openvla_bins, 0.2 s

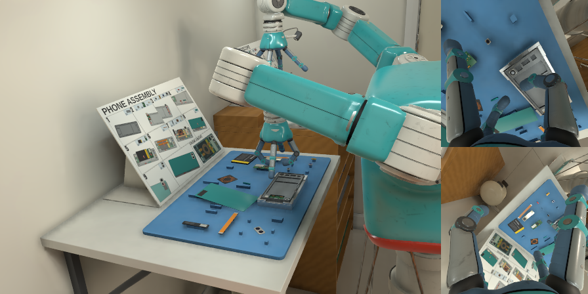R 171 -231 1239, 9 94 33, -40 34 -85, 108, tips 0 -61 123, 96 0 108, 0 61 124, -96 0 108. L 154 50 1068, 9 94 33, 96 1 -30, 26, tips 0 20 111, 94 0 110, 0 -20 111, -96 0 109. Base. Camera 480, -9 -94 -33

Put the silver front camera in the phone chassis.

129 133 122 128 128 128 189 128 131 128 128 128 128 128 122 128 128 128 128 109 122 108 124 82 112 53 128 128 128 128 128 128 128 128 128 128 128 128 128 128 128
